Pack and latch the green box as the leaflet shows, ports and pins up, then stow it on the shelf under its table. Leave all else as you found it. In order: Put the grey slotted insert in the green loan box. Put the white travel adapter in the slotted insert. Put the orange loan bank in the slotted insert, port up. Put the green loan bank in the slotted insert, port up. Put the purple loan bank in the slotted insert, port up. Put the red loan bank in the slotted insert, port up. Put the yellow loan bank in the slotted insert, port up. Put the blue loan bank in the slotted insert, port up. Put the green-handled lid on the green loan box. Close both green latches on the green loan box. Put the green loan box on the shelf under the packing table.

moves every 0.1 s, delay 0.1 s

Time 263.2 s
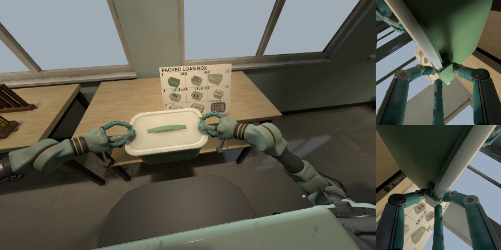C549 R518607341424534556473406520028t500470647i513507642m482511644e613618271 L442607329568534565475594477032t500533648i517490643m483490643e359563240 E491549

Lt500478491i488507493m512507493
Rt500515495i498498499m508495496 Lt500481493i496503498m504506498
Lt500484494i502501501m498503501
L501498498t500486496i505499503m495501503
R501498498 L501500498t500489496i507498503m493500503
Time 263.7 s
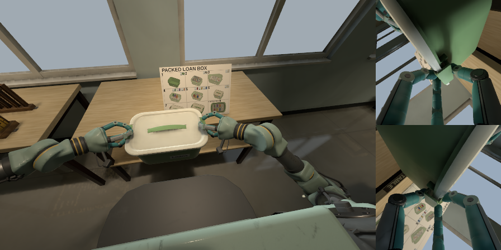C549 R518607341424534556473406520028t500470647i512507642m482510644e613618271 L442607329568534565475594477019t500531647i508493640m492492640e358563240 E491549

R501501498e499504502 L501502499t500490497i508498504m492499504e501504503
R501506498t500513495i499498499e499508502 L502506498t500492497i507497503m492498503e501508503
R501511498e499514503 L502511498i505498502e500514503
R501516499m507496497e500519503 L502516498e500519503
R501521499e500523503 L502521498t500487496i498501499m502502499e500523503
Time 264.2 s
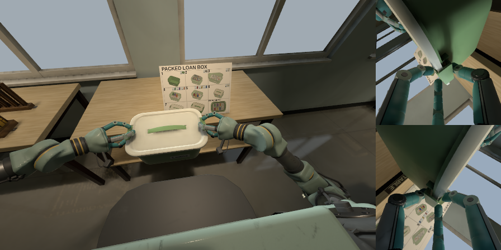C549 R518607341424534556473406521028t500470647i513507642m482510644e613618271 L442608329568534565475594477033t500533647i517490644m483490644e359563240 E491549

R501525499e500526501 L502525498t500482494i492505496m508505496e501527503
R501530498e499528498 L501530498t500479492i488507493m512507493e501531503
R501529498e499528499 L501529498t500481493i491505495m509506495e501530503
R501527498e500527501 L501527498t500483494i497502499m504505498e501529503
R501524498e500527503 L502524498t500484494i500502500m499503500e500527502
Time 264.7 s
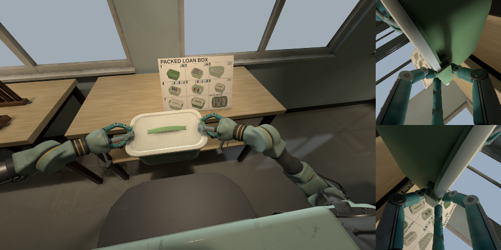C549 R517608341424534556473406521028t500470647i513507642m482510644e613618270 L442609329568534565475594477021t500531647i510493640m490491641e359564240 E491549

R501525498e500528502 L502526498t500486495i503501501m496502501e500528502
R501524498e500527503 L502525498t500487496i504501502m495502502e500527502
R501525498t500514495m508495496e500527502 L502525498i504500502m495502502e500527503
R501524499e500527503 L502524498t500488496i503500501e500526503
R501526499e500527502 L502525498t500488496i501498500m498500500e500527502
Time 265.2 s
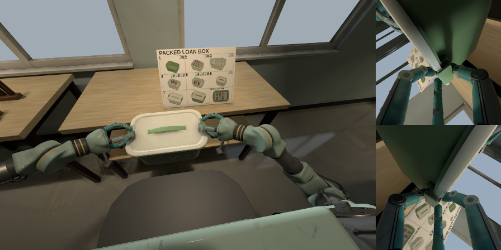C549 R517608341424534556473406521028t500470647i513507642m482510644e613619270 L442609329568534565475594477025t500531647i513493643m487491642e359565240 E491549

R501525499e500527502 L501525498t500489496i501498500m498500500e500527502
R501525498e500527502 L501525498t500489497i501498501e500527502
R501524498e500527503 L501524499m498500501e500527502
R501526498e500528502 L501526498t500488496i499500500m500501500e500528502
R501525498e500528502 L501525498t500487496i499501499m501501500e500528502
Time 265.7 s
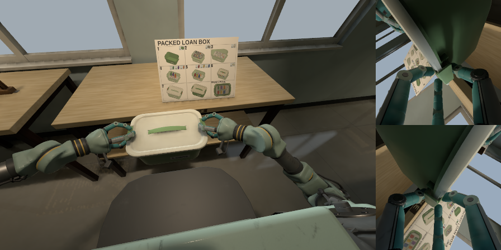C549 R518608341424534556473406521028t500470647i513507642m482510644e613618270 L442609329568534565475594477029t500532647i515491643m485491643e359564240 E491549

R501525499e500528502 L502525498e500527502
R501524499e500527503 L501524499e500527502
R501526499e500528502 L502526499t500488496m500501500e500528503
R501525498e500528503 L501525499i501500500e500528502
R501527498e500529502 L501526498t500489496m499500500e500528502
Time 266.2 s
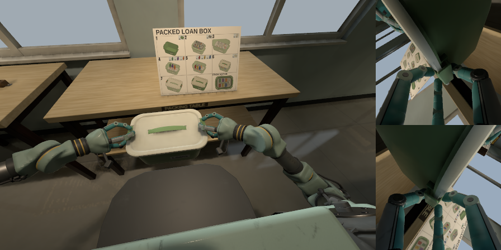C549 R518608341424534556473406520028t500470647i513507642m482510644e613618270 L442609329568534565475594477027t500531647i514492642m486491643e359564241 E491549

R501526498e500529502 L501526498i502499500e500528502
R501527499e500528502 L502527498e500529502
R501526499e500528502 L501526498t500488496i500500501m500501500e500529502
R501526499e500528503 L501526498t500486496i497501500m502502499e500528502
R501527498e500529502 L501527498t500484495i495503498m504503498e500529502
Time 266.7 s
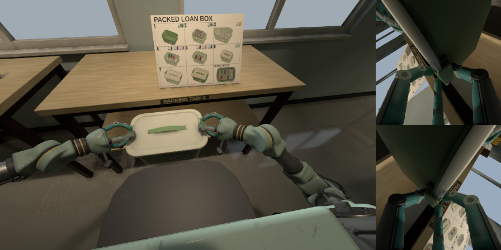C549 R518608341424534556473406520028t500470647i513507642m482510644e613618270 L442609329568534565475594477028t500531647i516491643m485491643e359564241 E491549

R501527498e500529502 L501527499t500485495e500529502
R501527498e500529502 L501527499t500487495i499500499m501502499e500529502
R501526499e500528503 L501526499t500489496i502499501m499501500e500529502
R501526499i499497499m507495496e500528503 L501526498t500490497i504498502m497500501e500528502
R501524499e501527504 L502523498t500491497e500526502
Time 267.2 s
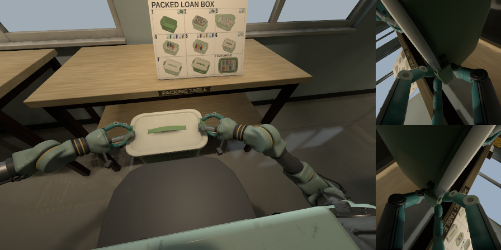C549 R518608341424534556473406520028t500470647i513507642m482510644e613618270 L442609329568534565475594477026t500531647i513492642m486490642e359563241 E491549

R501520499e501526506 L501520498e500523502
R500515499e501520506 L501514499t500490496e500518502
R500509499e500514504 L501509499t500488496i499501499m501501499
Re500507502 Lt500486495i496502498m503502498
R501501498 Lt500484494i494503497m505503497
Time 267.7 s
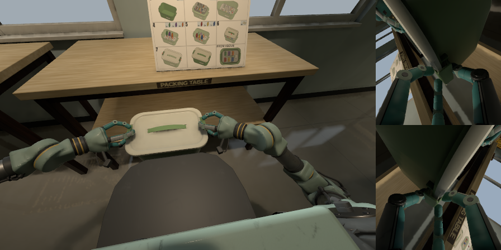C549 R518606341424534556473406521028t500470647i513506642m482510644e613618272 L442607329568534565475594477029t500532647i515491643m485491643e359563241 E491549

R501499498 Lt500483494i494503497m506504497
Lm505504498
Li498501499m503504499
Lt500485495i500501500m501503500
Lt500486495i501501500m500503500
R501500499 L501500498t500486496i502500501m499502500
R501513499e492512489 L501514498t500487496i503500501m498502500
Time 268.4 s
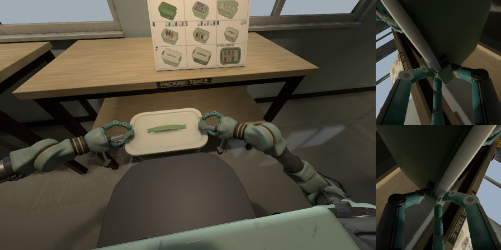C549 R518607341424534556473406521028t500470647i513506642m482510644e613618272 L442607329568534565475594477023t500531647i511493641m488491642e358563241 E491549

R501529500500499500500e484524477 L501529497500499500500m497501501
R500542500e477532468 L501542497t500490497i504498502m496500502
R500548501e474532465 L501548497500498500500t500492497i505497502m495499502
R500550500501499500500e478525468 L501550497t500491497i503497501m496499501
R500548500 L501548497t500489497i500499500m499500500
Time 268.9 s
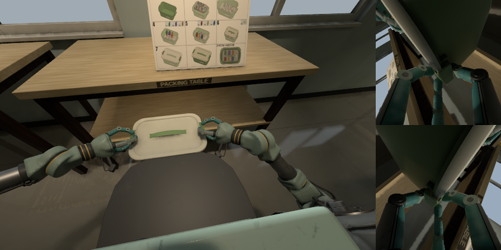C549 R517616341424534555473406521028t500470647i513506642m482510644e607626263 L442617329568534565475594477028t500531647i515492643m486491643e360573240 E491549

R501535499500499500500 L501534497t500485495i495502498m504503498
Lt500480493i490506495m510506495
R501506499 L501505498
Lt500483494i496503498m506504497
Lt500486495i501500500m499503500
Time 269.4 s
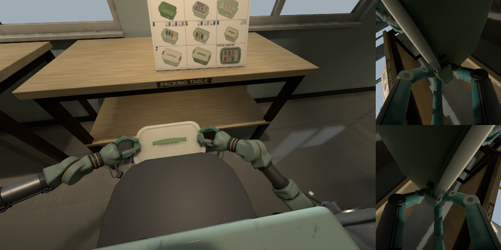C549 R517631342423534554473406520028t500470647i513506642m482510644e604631256 L442632329567534566476594477022t500531647i511493641m489491641e362582240 E491549

Lt500488496i503499502m496501502
Lt500489496i505498502m494500502
Lt500490497
Lt500491497i504498501m496499501
R500497500 Lt500490497i501499501m499500501
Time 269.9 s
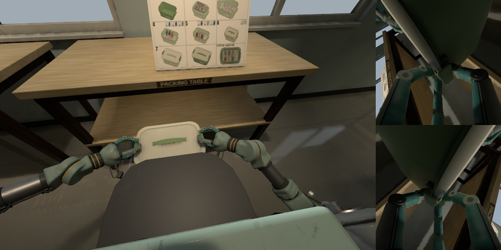C549 R517631342423534554472406520028t500470647i513506642m482510644e604631256 L442632329567534566476594476028t500531647i515492643m486491643e362583240 E491549

Lt500487496i498501499m502502499
Ri498498499m506494497 Lt500484494i494503497m506504497
hold
Lt500486495i498501499m503502498
Li501500501m501502500
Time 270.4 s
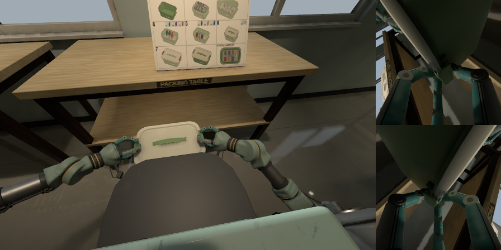C549 R517631342423534554472406520028t500470647i513506642m482510644e603631256 L442632329567534566476594476024t500531647i512493641m487491642e362582240 E491549

Lt500487496m499502500
Lt500488496i502500501m499501500 B504500500
Lm499501500 B516500500
Rt501514495i500498500m506495497 Lt500489496i502499500m499501500 B530500500
B537500501
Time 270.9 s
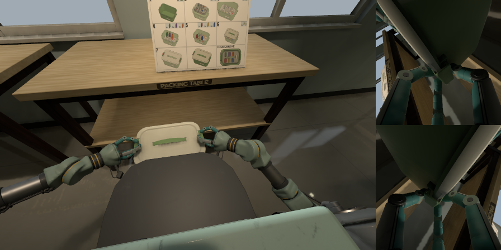C548 R517631343423534554472406520028t500470647i513506642m481509644e603631256 L442632330567534566476594477026t500531647i513493642m487491642e362583240 E491549

R500498501 B532500501
Rt501513495i500499499m505496497 Lt500486495i497501499m502502499 B519500500
Lt500483494i495503498m504504498
Lt500482494i494503497m505504497
Rt501515495i498498499m506495497 Lt500483495i497502499m504504498
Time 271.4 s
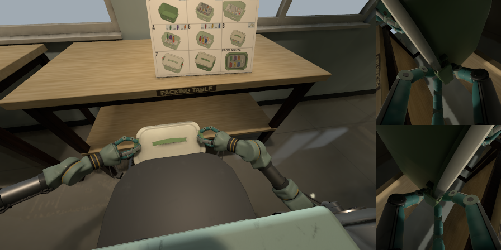C549 R517631341423534554472406520028t500469647i513506642m482510644e604631256 L442632328567534566476594477024t500531647i512493641m488491642e362582239 E491549

Rt501516494i497497498m508494496 Lt500485495i500501500m501503499
Rt501516494i496497498 Lt500487496i502500501m499502500
Rt501516494i497497498 Lt500489496i504499501m496501501
Lt500490497i505498502m495500502
Rt501516495i498497499 Lt500491497i504498502m495500502
